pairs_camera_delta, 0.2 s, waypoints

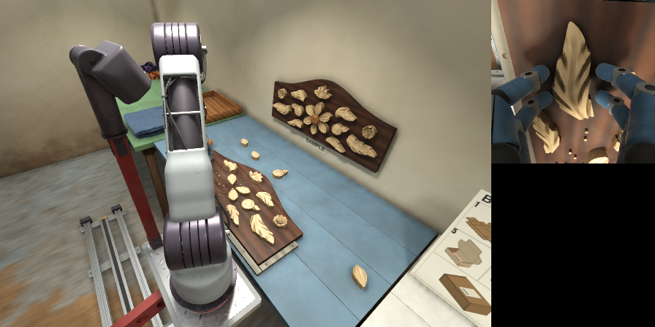R -207 -11 1050, -1 80 60, 77 -37 51, 53, tips 18 -35 147, 18 34 147, -18 36 147, -18 -35 147. Base. Camera 669, 1 -80 -60

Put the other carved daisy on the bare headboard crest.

position x=-2 y=-17 z=-8 rotation rx=+0.0 ry=+0.8 rz=+0.6 grip=-5 thumb thumb_x=+0 thumb_y=+3 thumb_z=+0 index index_x=+0 index_y=-3 index_z=+0 middle middle_x=+0 middle_y=-2 middle_z=+0 ring ring_x=+0 ring_y=+2 ring_z=+0 | base forward=+0 left=+0 turn_left=+0.0
